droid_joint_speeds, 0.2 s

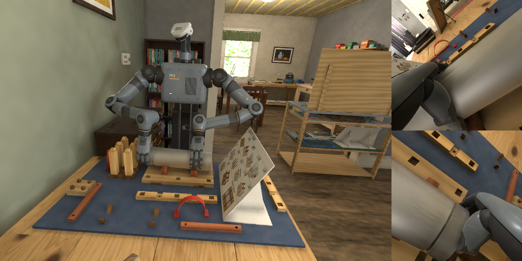R joints 22 48 -52 121 39 -90 66, 416 -139 814, -50 -1 -87, 87 -6 -50, 44, tips 11 18 123, 27 89 125, 6 67 124, -15 70 121. L joints 22 56 -77 129 -5 -76 92, 401 108 805, 1 0 -100, -100 -4 -1, 96, tips 6 5 122, 30 -111 118, 6 -107 124, -18 -111 118. Torso joints 680. Base. Camera 1332 159 1322, -94 -5 -34, -7 100 5

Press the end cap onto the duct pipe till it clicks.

[0.02, -0.05, -0.03, -0.02, -0.02, -0.02, 0.03, 0.69, -0.010, -0.019, 0.004, 0.005, -0.001, 0.000, 0.000, 0.000, 0.000, 0.000, 0.000, 0.000, 0.01, -0.05, 0.00, -0.02, 0.01, -0.03, -0.01, 0.15, 0.016, -0.001, 0.000, -0.005, 0.000, 0.000, 0.000, 0.000, 0.000, 0.000, 0.000, 0.000, 0.000, 0.000, 0.000, 0.00]
